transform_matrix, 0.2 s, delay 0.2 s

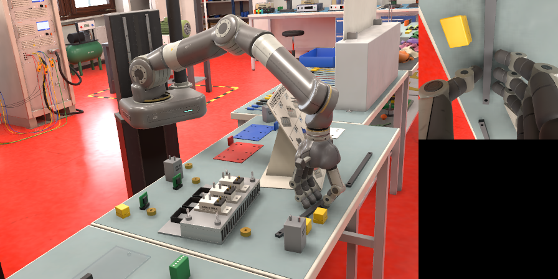R 745 227 23, 0 0 -100, -93 -37 0, 17, tips 0 -22 175, 30 18 178, 0 18 178, -30 19 177. Base. Camera 1642 -448 606, -87 36 -34, 41 91 -8
matrix: 0.371 -0.929 0.001 0.745 -0.929 -0.371 0.000 0.227 0.000 -0.001 -1.000 0.023; gripper: 0.017; thumb: 0.000 -0.022 0.175; index: 0.030 0.018 0.178; middle: 0.000 0.018 0.178; ring: -0.030 0.019 0.177
base: 0.000 0.000 0.000

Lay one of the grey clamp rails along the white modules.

matrix: 0.371 -0.929 0.000 0.745 -0.929 -0.371 -0.001 0.226 0.001 0.001 -1.000 0.038; gripper: 0.024; thumb: 0.000 -0.027 0.176; index: 0.030 0.021 0.178; middle: 0.000 0.021 0.178; ring: -0.030 0.022 0.178
